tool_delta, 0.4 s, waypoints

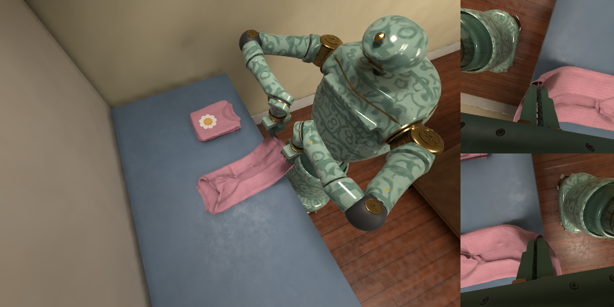R 171 815 521, 1 100 0, 90 -1 44, 2. L 238 816 388, 1 100 0, -89 1 -45, 4. Base. Camera 971, -2 89 46, 100 2 0

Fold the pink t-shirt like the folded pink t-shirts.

R500455478505500500498 L500546478495500500502
